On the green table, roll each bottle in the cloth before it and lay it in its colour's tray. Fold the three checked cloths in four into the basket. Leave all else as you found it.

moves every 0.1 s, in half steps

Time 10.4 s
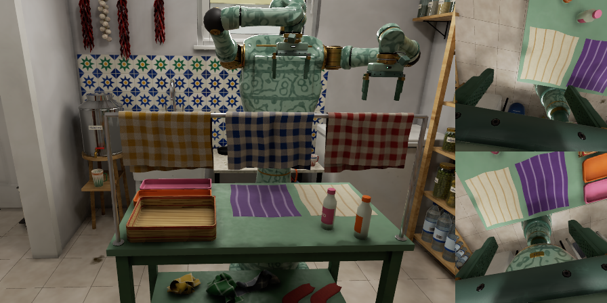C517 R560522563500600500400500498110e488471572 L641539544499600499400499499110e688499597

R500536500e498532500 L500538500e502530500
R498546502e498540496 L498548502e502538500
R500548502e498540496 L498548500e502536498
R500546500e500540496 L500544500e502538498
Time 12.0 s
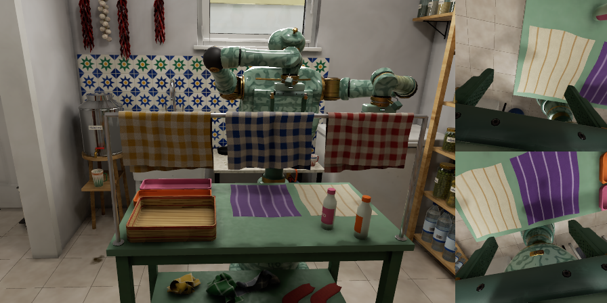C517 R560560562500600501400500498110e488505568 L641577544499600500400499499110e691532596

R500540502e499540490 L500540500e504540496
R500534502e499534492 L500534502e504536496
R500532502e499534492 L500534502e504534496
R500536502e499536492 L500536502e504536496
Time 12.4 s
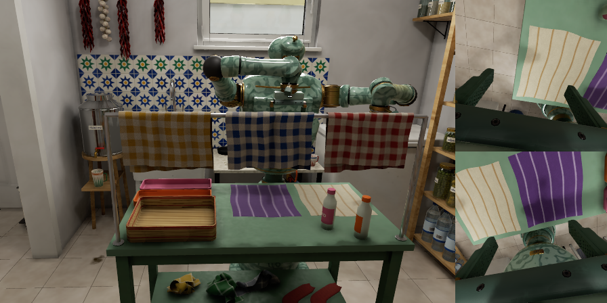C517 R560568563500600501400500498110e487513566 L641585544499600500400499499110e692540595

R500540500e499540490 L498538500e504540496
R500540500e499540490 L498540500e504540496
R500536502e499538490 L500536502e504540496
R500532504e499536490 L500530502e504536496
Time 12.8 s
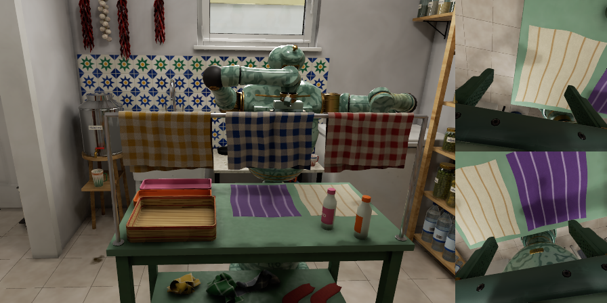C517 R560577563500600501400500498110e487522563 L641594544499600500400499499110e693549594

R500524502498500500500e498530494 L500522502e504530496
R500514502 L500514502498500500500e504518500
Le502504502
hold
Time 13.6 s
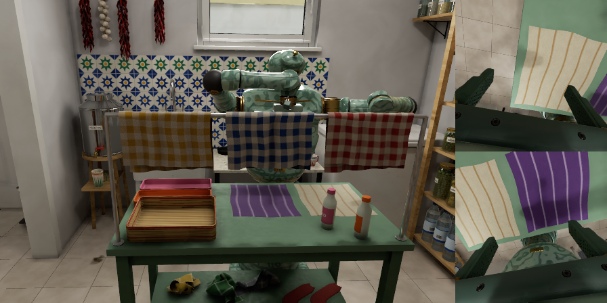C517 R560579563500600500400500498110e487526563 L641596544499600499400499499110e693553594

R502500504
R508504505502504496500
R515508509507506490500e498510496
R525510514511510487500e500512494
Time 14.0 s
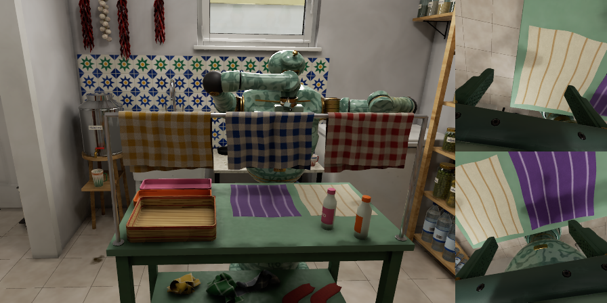C517 R563581564504600503400504501110e487527562 L641596544499600499400499499110e693553594

R533512519515514483500e499520490
R542514523520518477500e501526488
R552514530524524474500e497534486
R560508535530528472500e497540484
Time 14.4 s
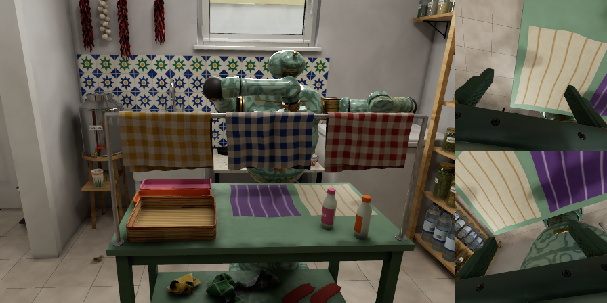C517 R573583570523596517404520519110e488533559 L641596544499600499400499499110e693553594

R565502539538532471500e499542484
R571494541547540467500e497550484 L500498502
R575482542555544468500e497556484
R577470538565548469500e495558486
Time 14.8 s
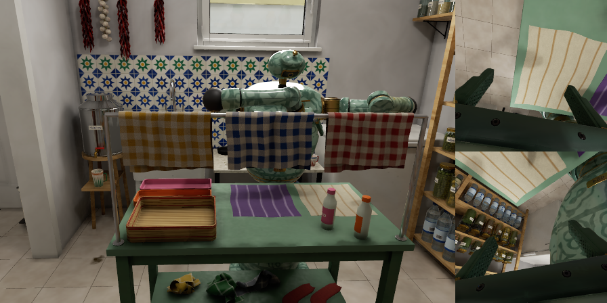C517 R589581579552576538421526556110e488543556 L641596544499600499400499499110e693553594

R578458530575552470500e497560488
R575446520584556472500e497566490
R570436503594556475500e497570492
R561432483602556476500e496574496
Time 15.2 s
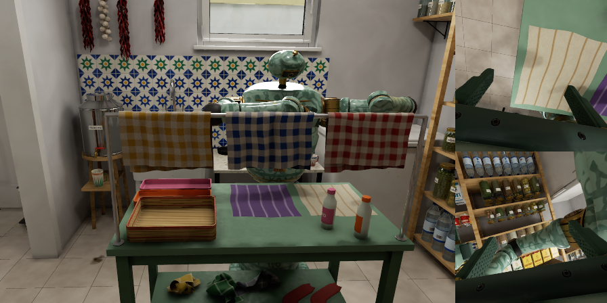C517 R605569581582534547455487588110e488556554 L641596544499600499400499499110e693553594

R551434458610556478500
R541440435616554481500
R526452416620550481500
R514472399622548479500
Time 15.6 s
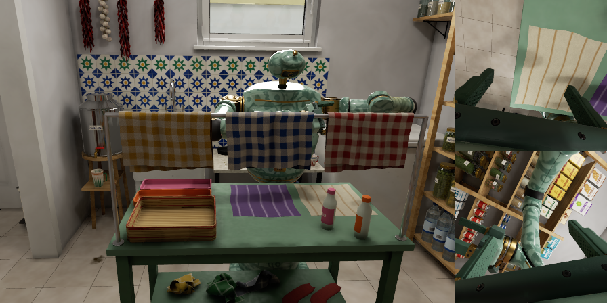C517 R613557566597489520480421558110e487571554 L641596544499600499400499499110e693553594

R501496386622546477500
R487522381622544477500e499576518
R475546384618544477500e498564520
R464566393612544476500e498564522
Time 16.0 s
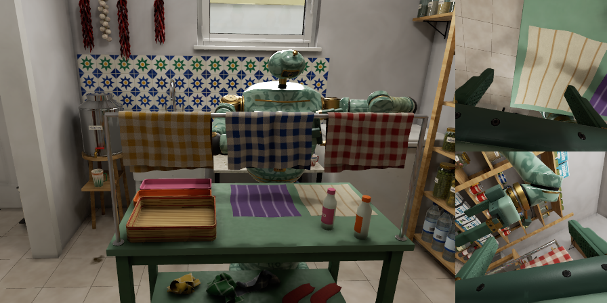C517 R610563540593478470471406480110e487587557 L641596544499600499400499499110e693553594

R457586404606542476500e500564524
R450600418598542475500e500560526
R447608434590544477500e502554528
R445612452582544480500e502548528
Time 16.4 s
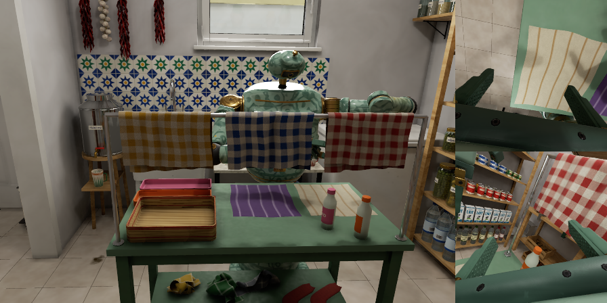C517 R601582524577495437447441439110e487600563 L641596544499600499400499499110e693553594

R446610470574542481500e502544526
R447604482563538485500e500540526
R450594492553536488500e500534524
R454582501545532491500e502528520
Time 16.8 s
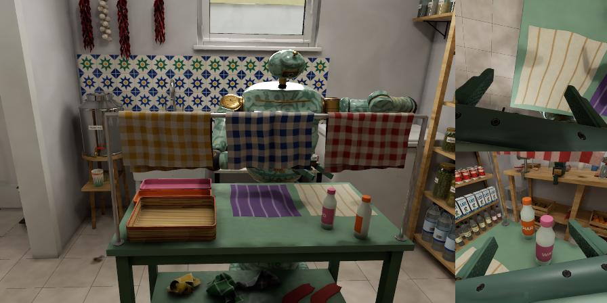C517 R588607519556525421422484440110e487608569 L641596544499600499400499499110e693553594

R462570505539528493500e503524518
R467556508531524494500e503520516
R475542508522518498500e503514512
R483528507514512499500e501510508
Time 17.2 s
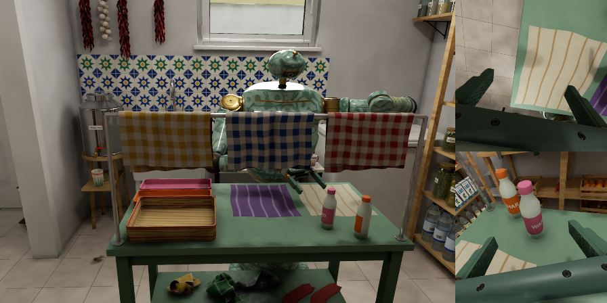C517 R582619520544541420413499451110e487613573 L641596544499600499400499499110e693553594

R492516505508506499500e502506504
hold
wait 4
R500498502
hold
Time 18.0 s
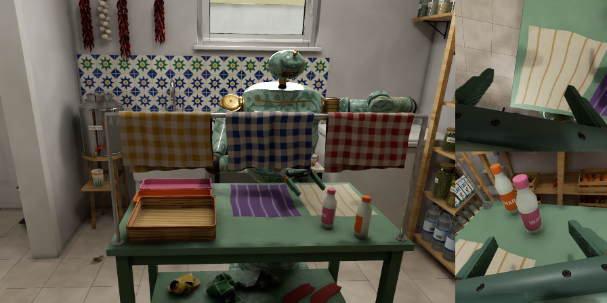C517 R581620521543542420412500453110e487614573 L641596544499600499400499499110e693553594

hold
hold
R505506490500502500495
R510512479
R516518471500500500495
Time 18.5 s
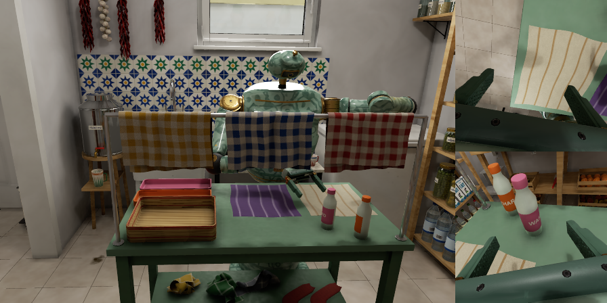C517 R582621518542542420412500453105e488614573 L641596544499600499400499499110e693553594

R517522465
R517522465500500500495
R519522465
R519520465500500500495e519488487
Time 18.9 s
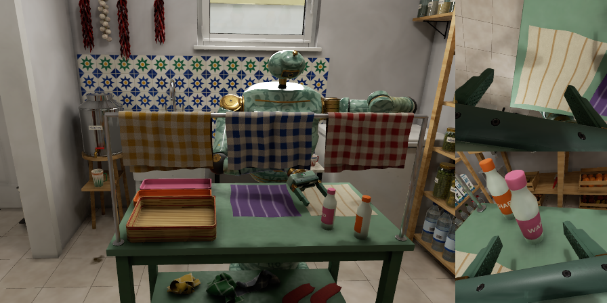C517 R586626510542542420412500453095e493613571 L641596544499600499400499499110e693553594

R519514467e519486485
R514510471500500500495
R514508473
R514506473500500500495
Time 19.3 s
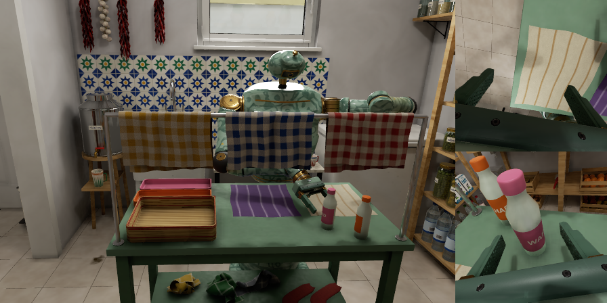C517 R590629503542542420411500453085e497610568 L641596544499600499400499499110e693553594

R514506475
R509504481500500500495
R507502488
R504500494
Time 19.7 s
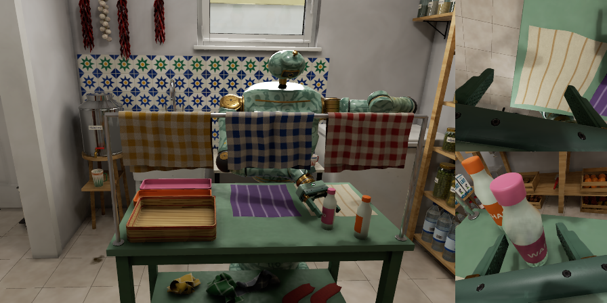C517 R593630498542543420411500453075e501609567 L641596544499600499400499499110e693553594

hold
hold
R498498502500500500495
hold
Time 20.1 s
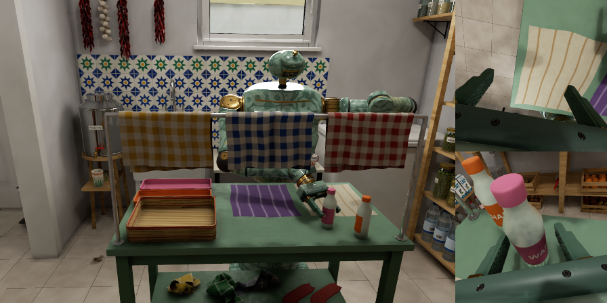C517 R593630498542543420412500453070e501609567 L641596544499600499400499499110e693553594

R500500500500500500495
R500500500
R500498502500500500495
hold
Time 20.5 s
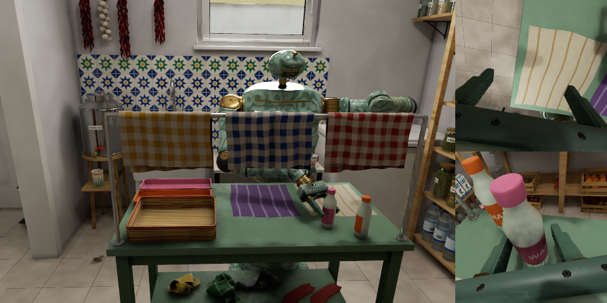C517 R593630498542543420412500453060e501609567 L641596544499600499400499499110e693553594

R500500500498500500495
R500500500
R500498502500500500495
hold
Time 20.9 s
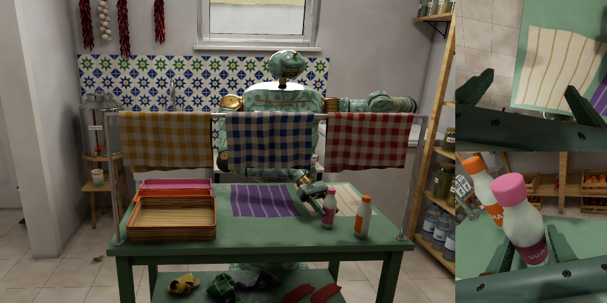C517 R593630498542542420412500453050e501609567 L641596544499600499400499499110e693553594

R498498500500500500495
hold
R500500500500500500495
hold
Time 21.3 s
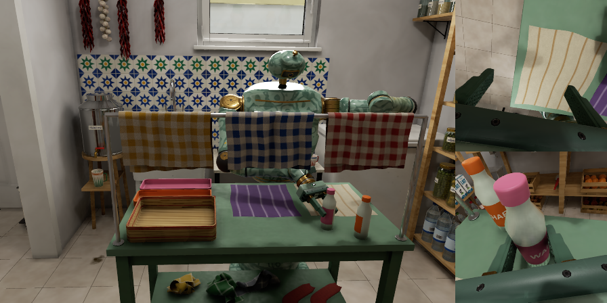C517 R593630498542542420412500453044e501609567 L641596544499600499400499499110e693553594

hold
R500500500500500500505
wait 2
R498488504
R495474508e492490493
R495462510e491486491
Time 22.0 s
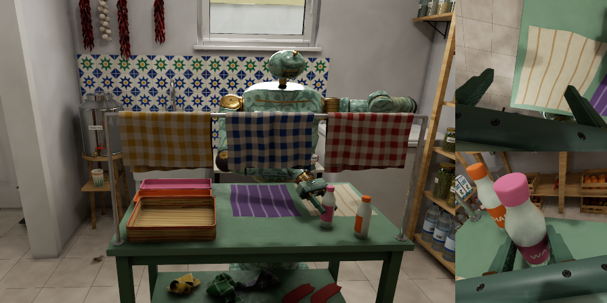C517 R592627499542542420412500453044e500608566 L641596544499600499400499499110e693553594

R495460512e492490493
R497464510e494492496
R497472508
R498484506
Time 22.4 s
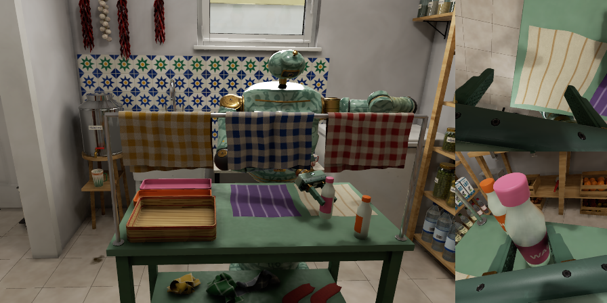C517 R592621501542542420412500453044e498606565 L641596544499600499400499499110e693553594

hold
hold
B499500500
B490502504
B476504509
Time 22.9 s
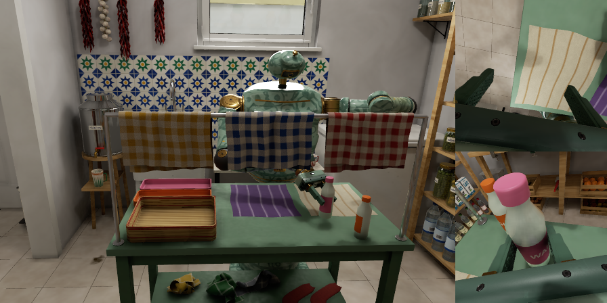C517 R592621502543543420412500453044e499606567 L641596545499600500400499498110e694553596

B466505512
B466505512
B477504509
hold
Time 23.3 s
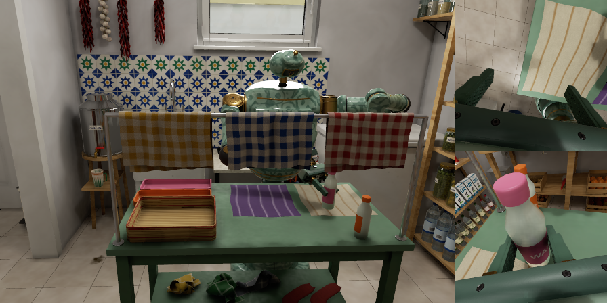C517 R599620518545542421413500450044e504606578 L647596563499600498400499495110e697553614

hold
hold
hold
hold
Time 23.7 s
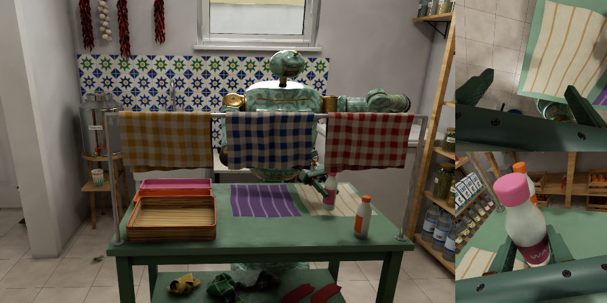C517 R599620517545542422413500450044e504606578 L647596562499600499400499495110e697553613

hold
hold
hold
hold
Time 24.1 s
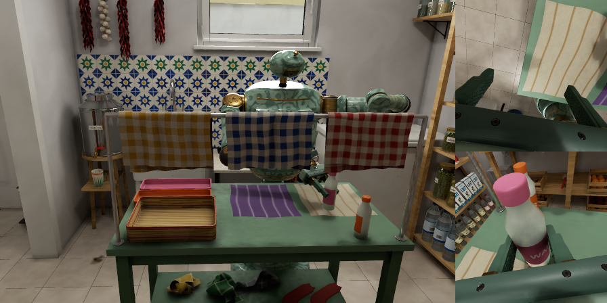C517 R599620517545542422413500450044e504606578 L647596562499600499400499495110e697553614

R489498509507494509500
R477500516515486515500
R468500522519484517500
R464498525519484517500
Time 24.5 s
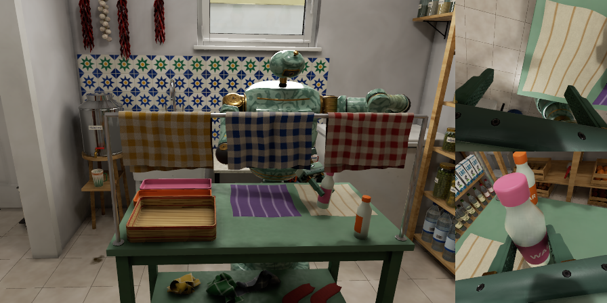C517 R595621520547554430418497443044e499602575 L647596562499600499400499495110e697553614

R460496527519482517500
R456496531519482519500
R453496533519484519500
R451496532519484519500e461458491
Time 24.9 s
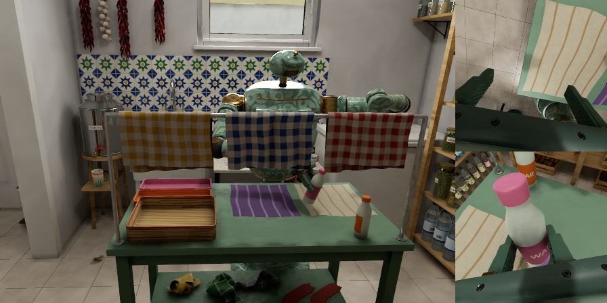C517 R586621527547569444427495432044e490595573 L647596562499600499400499495110e697553614

R451496532519482517500e460458493
R449496534519482517500
R449496536519484519500
R449496536519484519500
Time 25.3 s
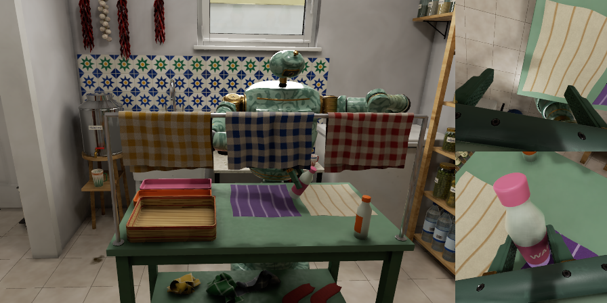C517 R575620534542582460437495423044e481587573 L647596562499600499400499495110e697553614

R451496534519484519500
R453496533519484517500
R457498533519482517500
R460500531519482519500
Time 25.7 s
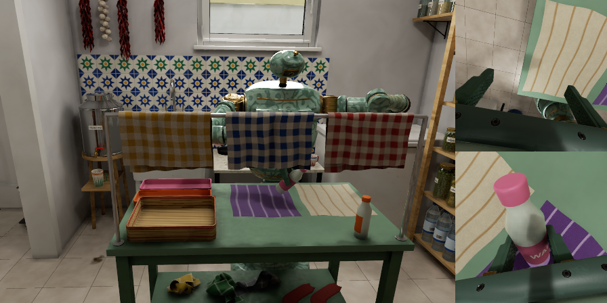C517 R565620541534591477448498415044e476581573 L647596562499600499400499495110e697553614

R462502529514484523500
R464504529508484525500
R464508529506482527500
R464512529506482527500
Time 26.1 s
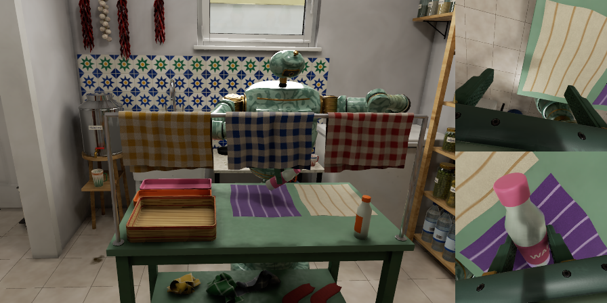C517 R556622547519597488460497408044e475575572 L647596562499600499400499495110e697553614

R464516529506484527500
R464520529506484525500
R466522529506482525500
R466522528506482527500
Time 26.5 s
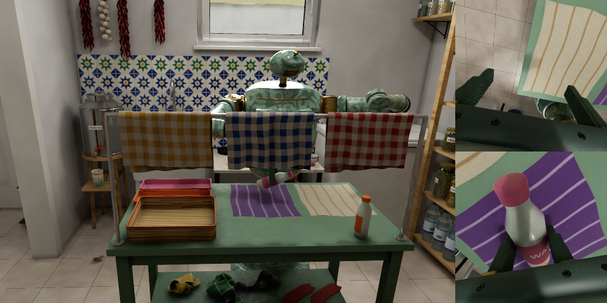C517 R549627554502600494473494404044e476572571 L647596562499600499400499495110e697553614

R468524528506484527500
R470524526506484525500
R472520524506482525500
R472520524506482527500
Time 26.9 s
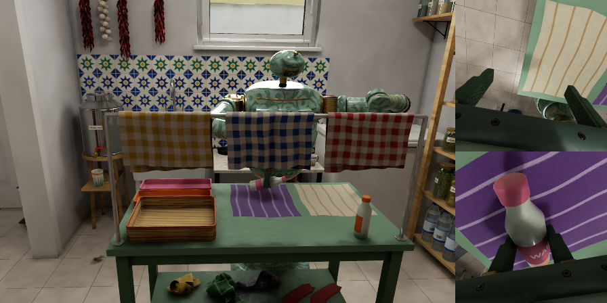C517 R542632559483598497487495401044e479571570 L647596562499600499400499495110e697553614

R476518520506484527500
R479514516506484525500
R481510515506482525500
R485506511506484523500
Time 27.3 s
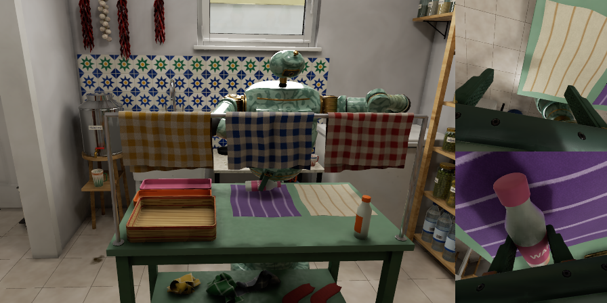C517 R537636563464593498501498400044e486569567 L647596562499600499400499495110e697553614

R492502505503492514500
hold
R500498502
hold
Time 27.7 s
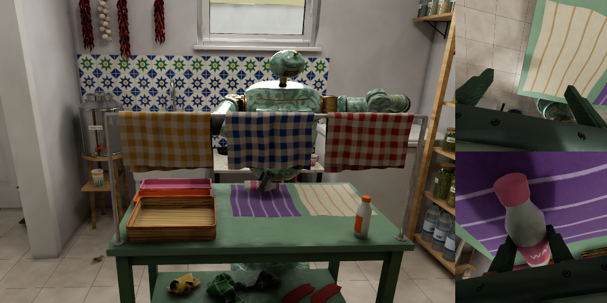C517 R535637563458591498505500400044e488568567 L647596562499600499400499495110e697553614

hold
R500504500
R500510500
R500514500
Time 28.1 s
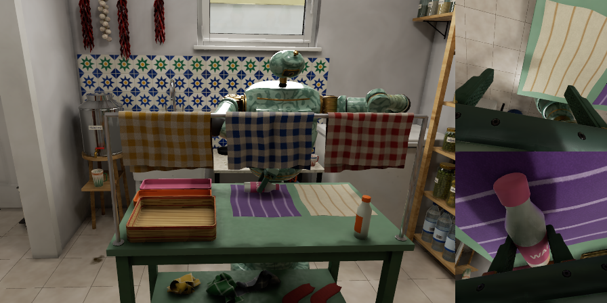C517 R536639563458591498505500400044e488569567 L647596562499600499400499495110e697553614

R500516498
R500518498500498500500e502522502
R500518498e504522502
R500512498500500500500e502516502
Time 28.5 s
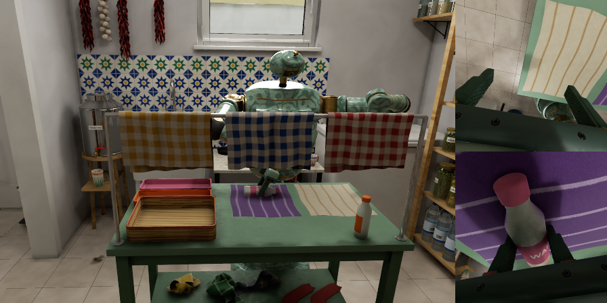C517 R536643563458591498506500400044e488574567 L647596562499600499400499495110e697553614

R500508498
R500504500
hold
hold
R500502500500500500510
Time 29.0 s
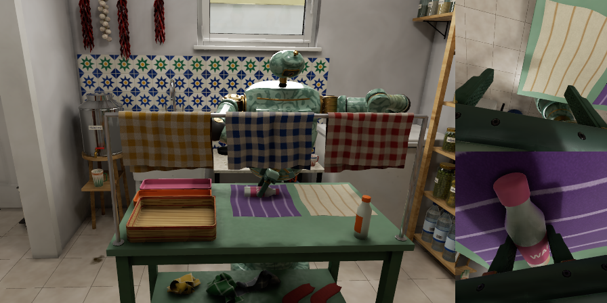C517 R536643562458591498505500400044e489575567 L647596562499600499400499495110e697553614

R500500500500500500514
R498496500
R498494502500500500508
hold
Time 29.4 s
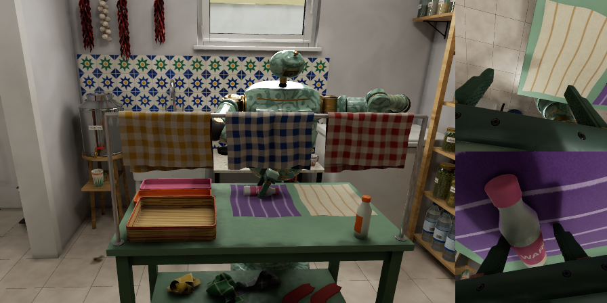C517 R536643562458591498505500400066e489574567 L647596562499600499400499495110e697553614

hold
hold
R504486500 L484504505500512500494
R506474500 L465510511500524500488
